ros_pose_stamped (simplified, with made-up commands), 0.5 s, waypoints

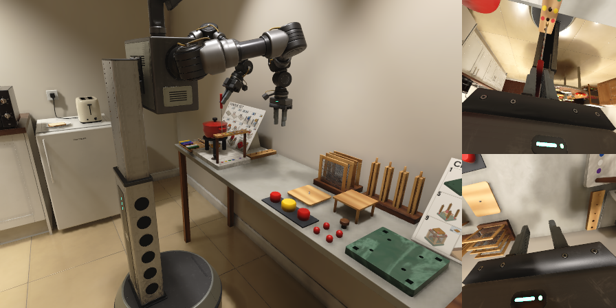R 564 -184 272, 0 -1 -100, -3 100 -1, 40. L 387 60 361, -59 5 -80, -7 -100 -1, 12. Base. Camera -373 -1180 587, 52 79 -33, 84 -55 0
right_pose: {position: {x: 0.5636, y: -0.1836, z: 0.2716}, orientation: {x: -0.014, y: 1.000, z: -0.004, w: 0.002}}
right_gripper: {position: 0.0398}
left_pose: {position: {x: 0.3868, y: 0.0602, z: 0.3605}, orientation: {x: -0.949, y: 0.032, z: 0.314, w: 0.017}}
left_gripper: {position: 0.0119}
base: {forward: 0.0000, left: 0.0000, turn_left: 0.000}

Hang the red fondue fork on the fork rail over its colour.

right_pose: {position: {x: 0.5635, y: -0.1842, z: 0.2716}, orientation: {x: -0.014, y: 1.000, z: -0.004, w: 0.002}}
left_pose: {position: {x: 0.3871, y: 0.0595, z: 0.2762}, orientation: {x: -0.949, y: 0.032, z: 0.314, w: 0.018}}
left_gripper: {position: 0.0000}
base: {forward: 0.0001, left: 0.0000, turn_left: 0.000}
